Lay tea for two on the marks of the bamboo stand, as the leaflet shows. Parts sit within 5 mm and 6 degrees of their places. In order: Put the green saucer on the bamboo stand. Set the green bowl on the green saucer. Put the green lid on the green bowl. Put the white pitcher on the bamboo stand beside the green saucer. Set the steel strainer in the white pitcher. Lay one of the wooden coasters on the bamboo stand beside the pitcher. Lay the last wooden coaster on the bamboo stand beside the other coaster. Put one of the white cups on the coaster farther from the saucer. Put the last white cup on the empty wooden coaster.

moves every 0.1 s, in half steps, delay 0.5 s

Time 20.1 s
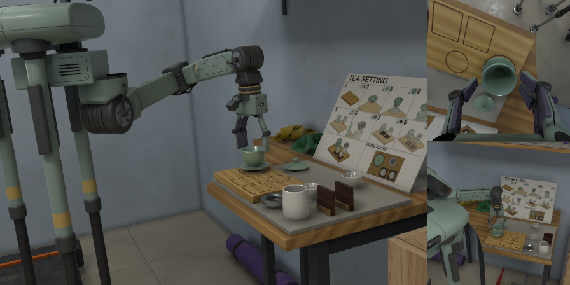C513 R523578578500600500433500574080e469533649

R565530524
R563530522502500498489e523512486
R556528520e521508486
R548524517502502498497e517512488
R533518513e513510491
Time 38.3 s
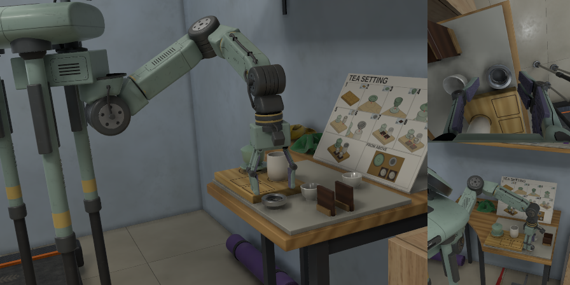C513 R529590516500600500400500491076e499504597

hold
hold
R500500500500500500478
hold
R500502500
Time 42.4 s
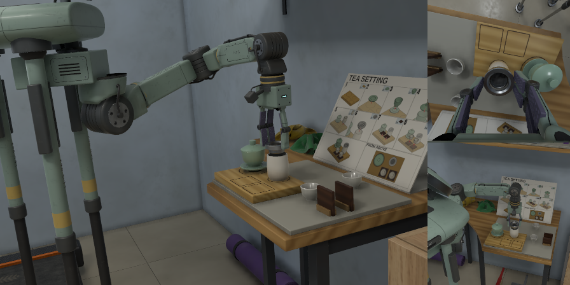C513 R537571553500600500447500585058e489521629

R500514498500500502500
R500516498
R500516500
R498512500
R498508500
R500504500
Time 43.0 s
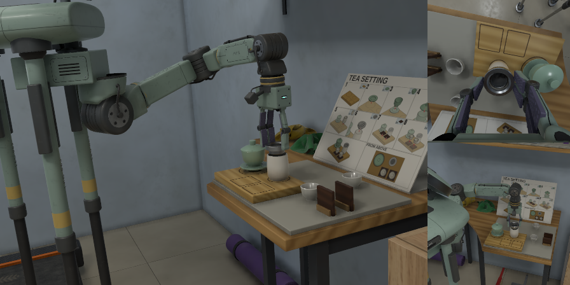C513 R537573553500600500447500585058e490522629

R500502500500500500511
hold
hold
hold
hold
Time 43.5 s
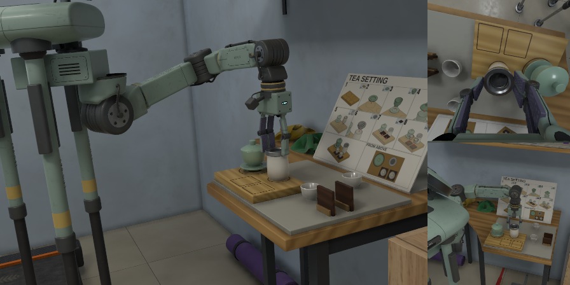C513 R536576553499600500447500585058e490524629

hold
R500488498500502500500
R501476494500508498500
R506476475503528494500
R508488457507550489500e521488468
R511498447511564485500e526490459
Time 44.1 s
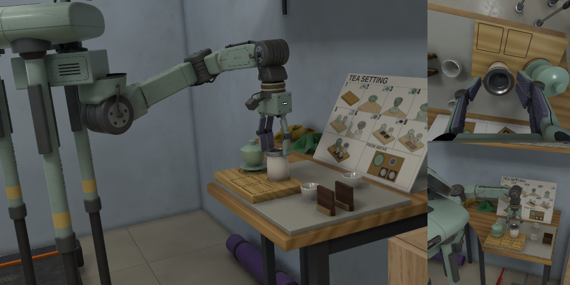C513 R536576552500600500447500585069e490524629

R510502445513572485500e526492459
R509506449515576484500
R508508455519574486500
R508508457521574488500
R508506457523574488500e518488460
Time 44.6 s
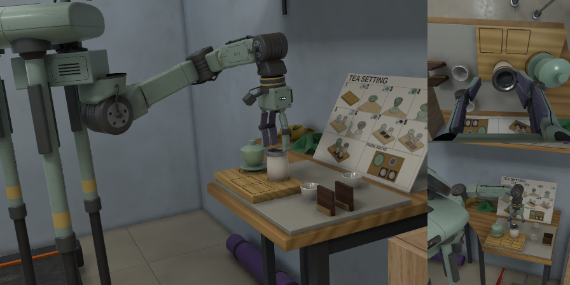C513 R537572548504600502465499594069e492522625

R508506459525572489500e514484460
R508506461529572489503e514484458
R508508463531570491500e514486458
R506508463533570493500e514488456
R506506461536570494500e511484453
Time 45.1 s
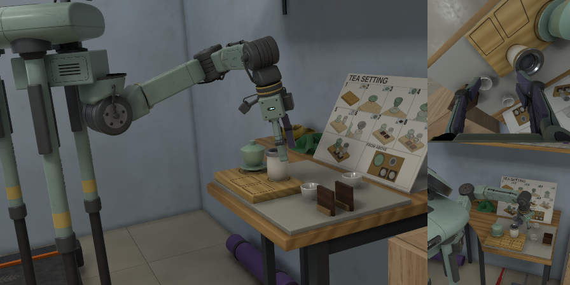C513 R540573534521597509531485594069e499521614

R506506461538568494500e509482453
R506506461542568494500e509482449
R506506461544566496500e515504448
R508508461544562498500e517516450
R508510461546560499500
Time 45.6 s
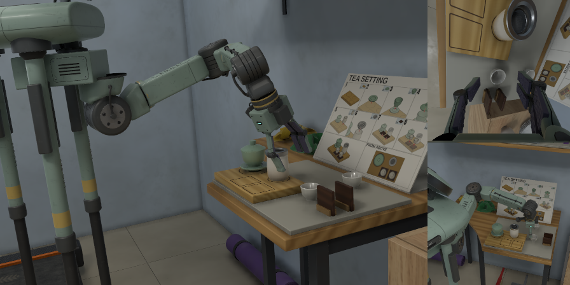C513 R542575523539591516581458540072e504516600

R508510459548560499500
R508510457550558499500
R508514455552556501500
R507518453552554501500e499490428
R506522457548546501500e497494434
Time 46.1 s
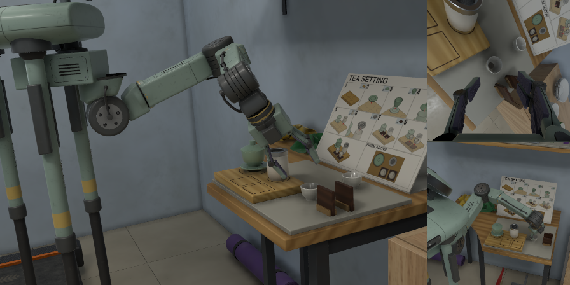C513 R544577513553582522584452475072e507516589

R505524465538536500500e498504444
R504524479526524501500e498506464
R503520490518514500500
R502510496508508499500
hold
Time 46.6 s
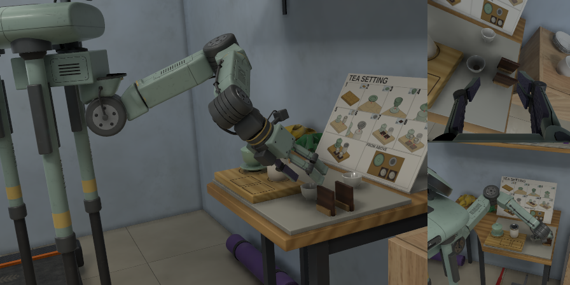C513 R546581501566571527556479419072e507514572

hold
hold
R502506504
R507514507
R513520513500500502500
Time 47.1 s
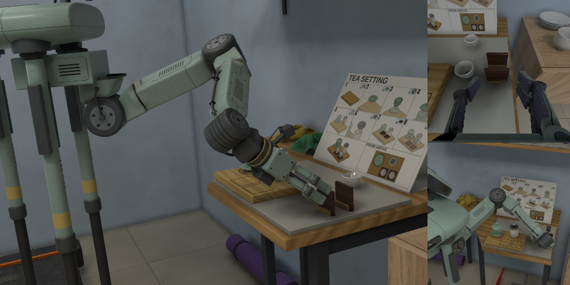C513 R547586496571564529537500407072e507515562

R519524512
R521522512
R519518508
R515512505
R508506503
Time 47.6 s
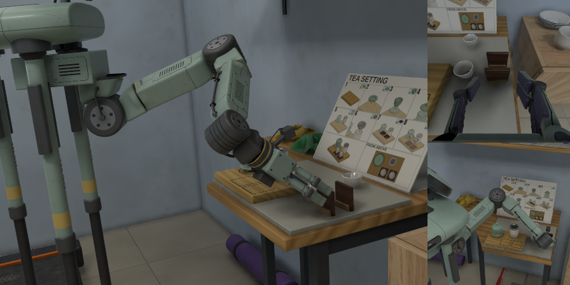C513 R548587497571564529537500407072e507515563

hold
R500500500
R500500500500500500480
hold
hold
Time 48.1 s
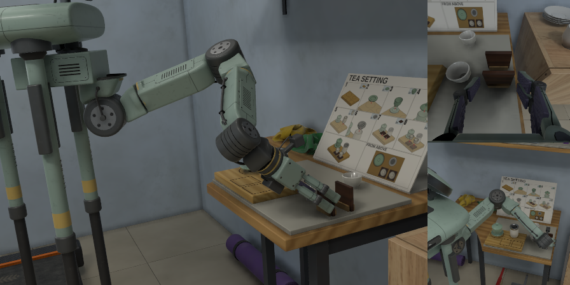C513 R553592499571565529537500407072e509518565

hold
hold
hold
hold
R500500500500500500493
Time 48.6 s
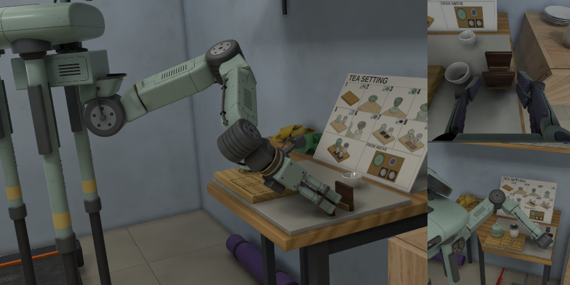C513 R553593499571565529537500407067e509519566

R500500500500500500504
hold
hold
hold
hold
R500488500
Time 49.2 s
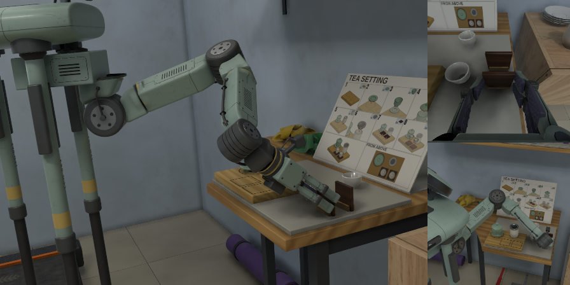C513 R553593499571565529537500407057e509519566

R500474500498498498500
R493462509488488497500
R484460518475478494500e493476529
R475470529461464492500
R469484533451454489500
R471494533448450487500
R471496531448448487500e502512544
R473498529449448489500e502514540
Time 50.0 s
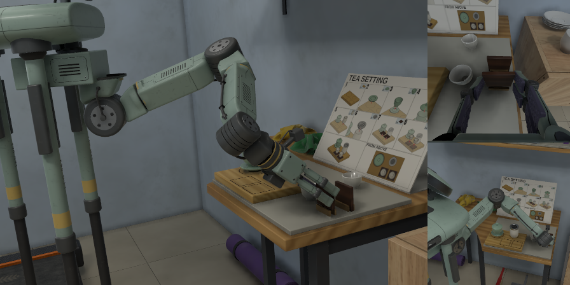C513 R552588500570565529540497409057e508517567

R475498529449446489500e504522540
R477498528449444489500e504526540
R477500526451444491500e502524536
R477500526451442491500e500522536
R476500525453442491500e499520534
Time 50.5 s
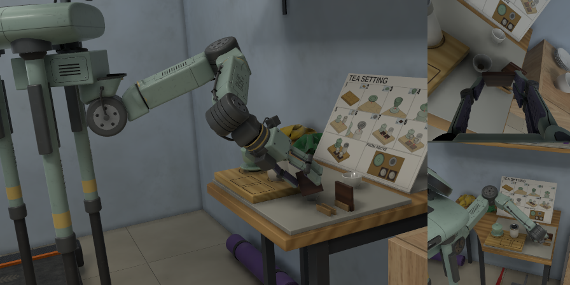C513 R544583509566571526571454447057e508517581

R476500525455444490500e493496529
R476500525453440491500e491494531
R476498525455442490500e493508533
R477500526455440492500e487492533
R479500526457440492500e487490529
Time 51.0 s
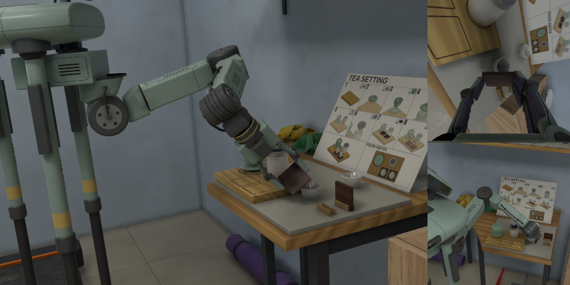C513 R538583516560576524577437508057e509522590

R475502527457438492500e491508533
R473504529457438494500e489512533
R473504531459436494500e482488536
R473504531461438494500e482492536
R471506531463440496500e486510538
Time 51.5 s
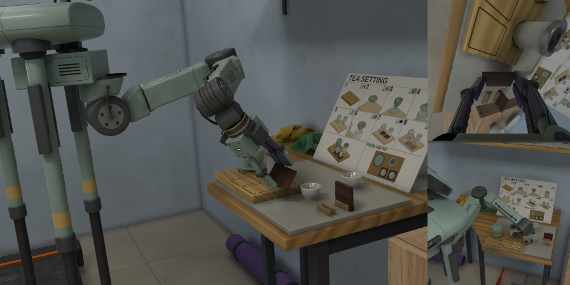C513 R532583522555581521550448569057e506522599

R473514527470448497500
R478520522476458496500
R487520513484472498500
R495518507492484499500
R498512502498492500500
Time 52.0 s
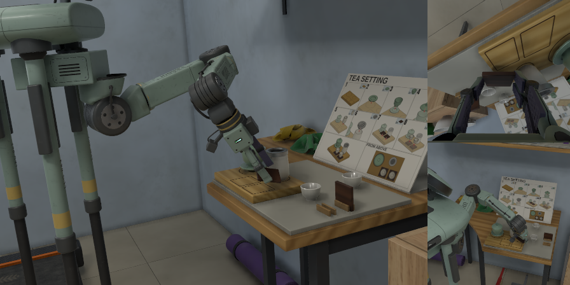C513 R525583530549585519497480598057e502522608

hold
hold
hold
R500504502
R500510502498502500500
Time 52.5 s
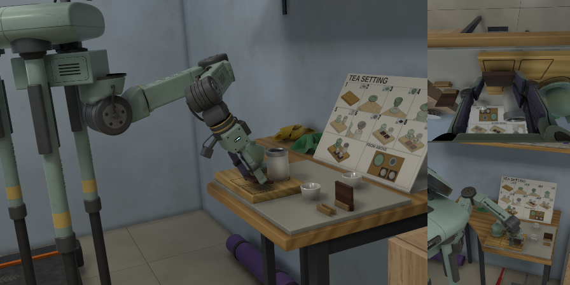C513 R520588535544588517463500593057e501528614

R502510502
R500508500
hold
R500502498500500500510
R500502500500500500508
hold
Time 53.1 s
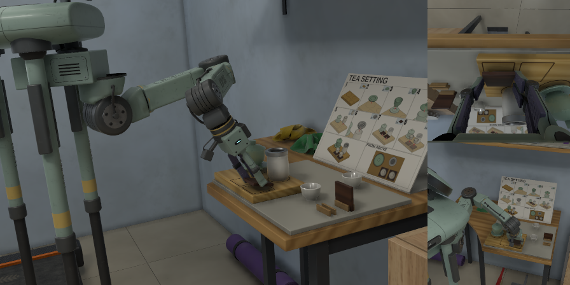C513 R520590536544588517463501593057e501529615

hold
hold
hold
R502486500502502500500
R504474496506508499500
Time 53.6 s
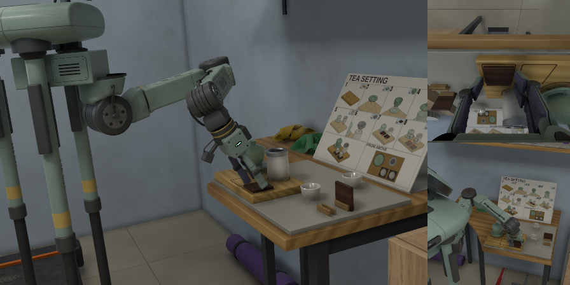C513 R520591536544588517463501593064e501530615

R508474479516526500500e507472473
R516480462526544503500e513466454
R521486454535558505500e516468442
R522492456541564504503e514470444
R522494462543564504500e511470447
R524496463545566506500e507470449
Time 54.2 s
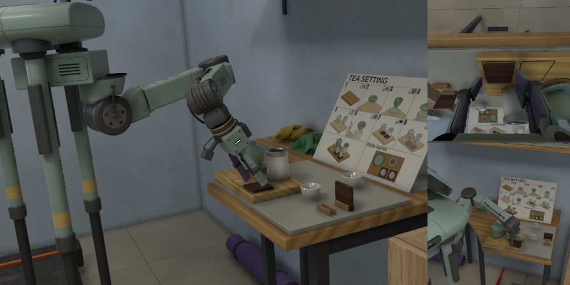C513 R520588535545588517466499594065e501528615

R525498465545564506500
R525498467547564505500
R525498469547562507500
R525498471549562507500e500476458
R525498473549560507500e507498465
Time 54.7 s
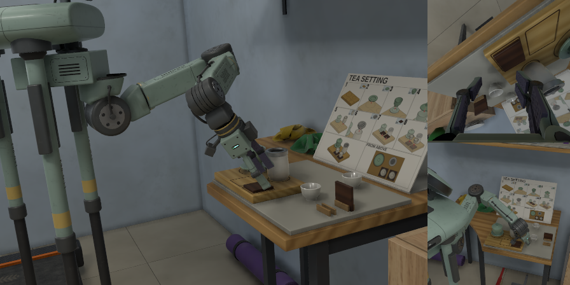C513 R526584524552583521522463590068e505518598

R526498475551560509503e509510467
R528500477553558511500
R530500477553558509500
R530498477555556508500e505504467
R534500476557554510500e507510469
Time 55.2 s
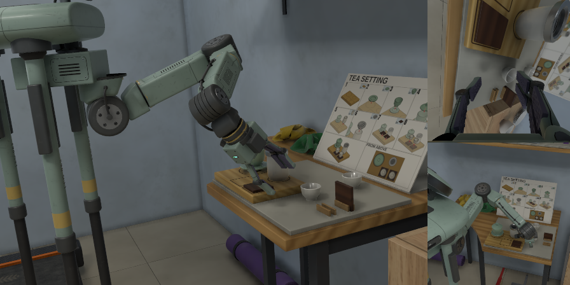C513 R532584516559577524563438547068e506514588

R536502478557554510500
R536500478557552510500
R538500478558552512503e503508474
R542504480556548512500e506514475
R543508484549540509500
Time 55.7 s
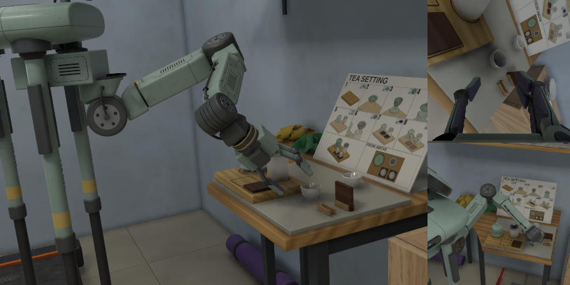C513 R540584509566570527575438475071e507514579

R537506486541532506500
R525508491529524505500
R518510494519516504500
R508506497510508503500
R502502498
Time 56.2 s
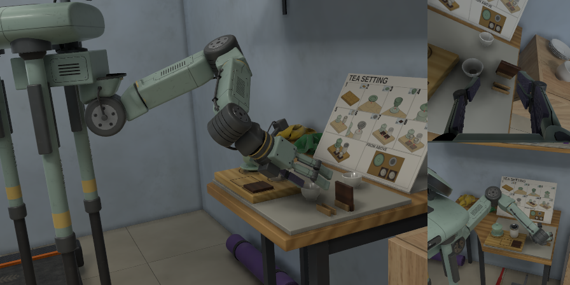C513 R551585504572563529554476419074e508515571

hold
hold
hold
R506506501
R513512505498498500500
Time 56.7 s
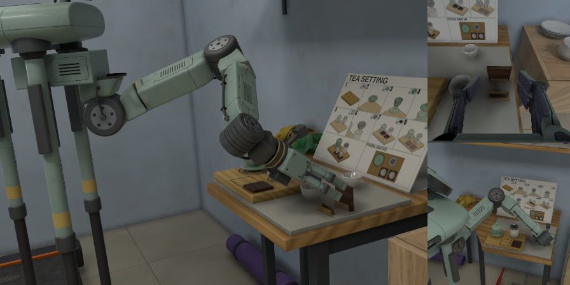C513 R557587501575559530537500407074e508516566

R521518508
R527522509
R525520512
R521516510
R515510505
R508506503
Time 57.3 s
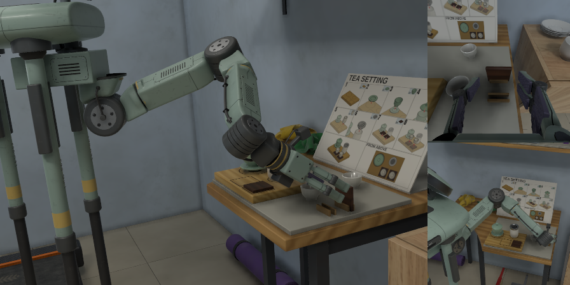C513 R559588502575559530538500407074e508516566

hold
hold
R500502500500500500479
hold
hold
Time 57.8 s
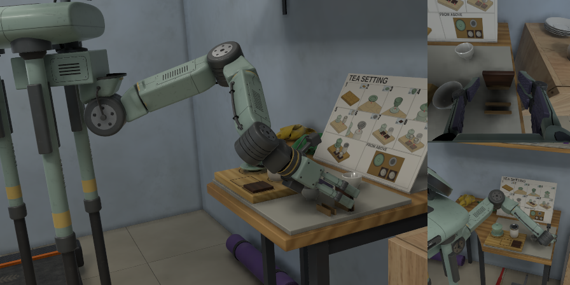C513 R565593504575559530538500407074e510520568

hold
hold
R500500500500500500493
hold
hold
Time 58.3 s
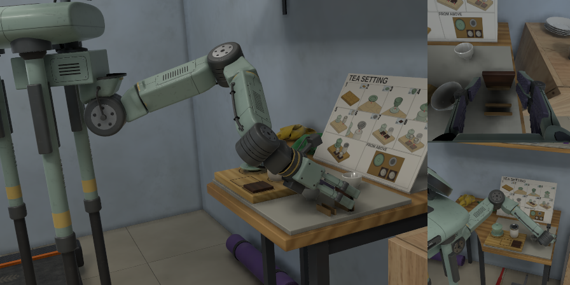C513 R565593504575559530538500407067e510520568

R500486500e501502506
R496472498498500498500e502504516
R478462498488492497500e500498518
R458460498475480494500
R436468500459468492500
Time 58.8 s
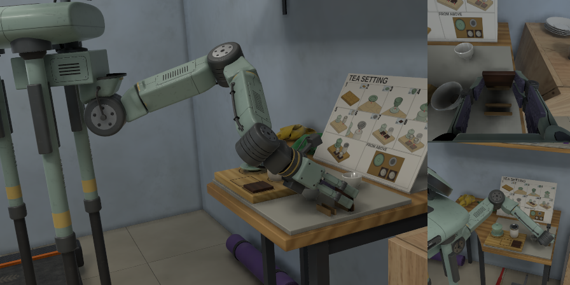C513 R565593504575559530538500407057e510520568

R424484502449458491500e500498516
R422494508443450490500e500500516
R427496509443448490500
R433498515445448492500
R440500518447448493500e502512522
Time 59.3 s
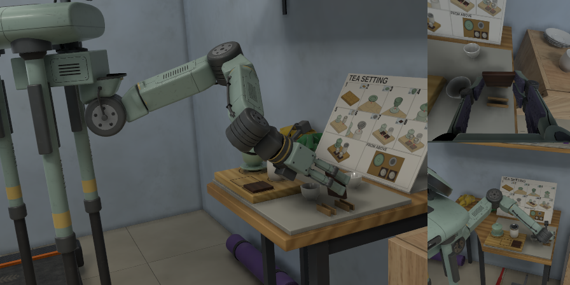C513 R556584504573562529549482415057e510520572

R442500522447446491500e494482521
R446500526449444493500e492480525
R449500531447442493500e497502534
R453500535449442493500e494494539
R460500538451442495500e490490541
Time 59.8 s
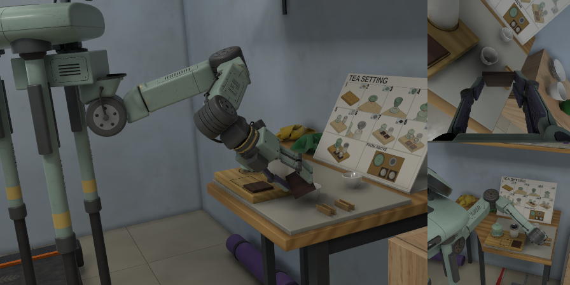C513 R538583506567569527573445459057e510522577

R462500542453440495500e493506549
R464500546453440495500e490504555
R469500549455440496500e480486560
R473500553455436496500e477490567
R478500559455434496500e477512575
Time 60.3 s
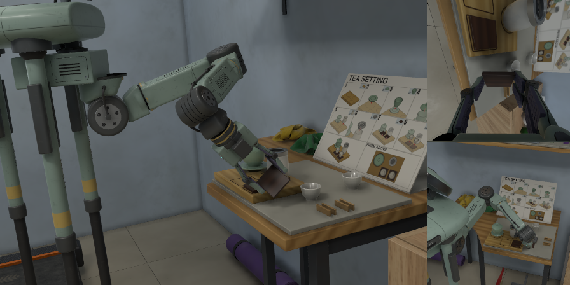C513 R525583514560577524571436528057e509520585

R482502562460436498500e476524581
R485502566462436498500e464506582
R489504567464436498500e450490583
R491508571466438497500e445500588
R495514567472448499500
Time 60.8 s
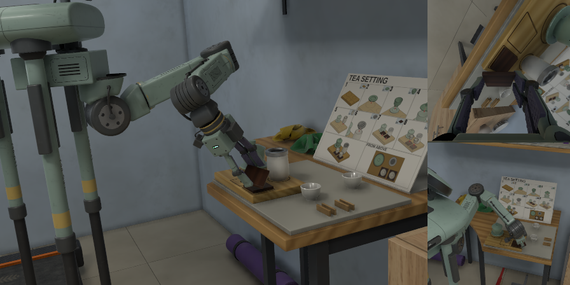C513 R516583529550585520530462587057e503520605

R500518558478458500500
R500520538486472499500
R500520518494484501500
R501514506498494500500
hold
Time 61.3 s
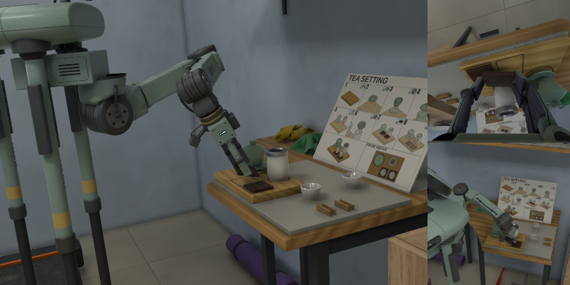C513 R513584546542589517479491597057e493521623

hold
hold
R500504498502500496500
R500510498503500492500
R500512498503500492500
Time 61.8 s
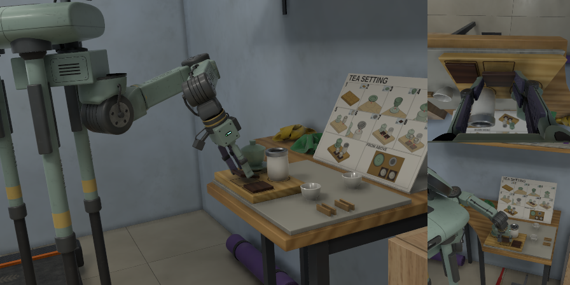C513 R513588553538591516462500592057e487527634

R500510500
hold
R500502500500500500510
R500500500500500500508
hold
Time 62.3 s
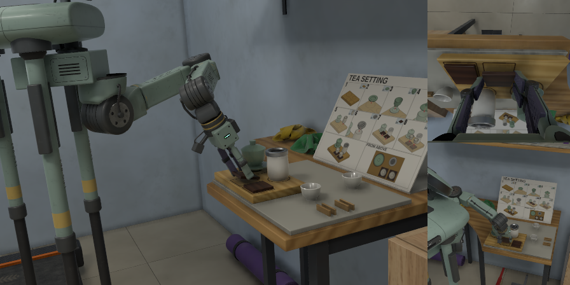C513 R513590553543589517462501592057e488527632

hold
hold
hold
R500488500
R499476494500504502500
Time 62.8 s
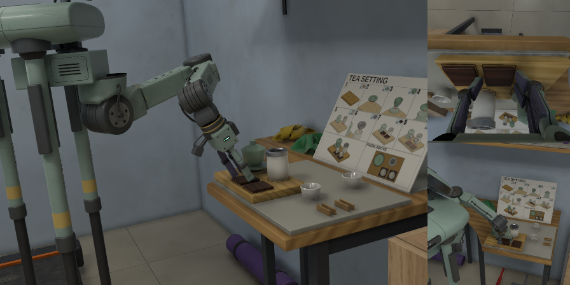C513 R513591553543589517462500592065e488527632

R505470469503514508500e514480477
R514472442507524513500
R528474421510540523500
R540476414513552529500
R552478418511560529500
R563480427507566531500
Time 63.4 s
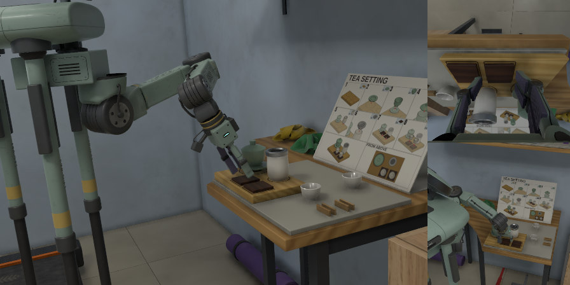C513 R513587552542589516464500593065e488526632

R577484444505568530500e529520453
R586488459501568528500e526522455
R592496477499564526500e522526462
R596504490496560522500e520528464
R578518500495546515500
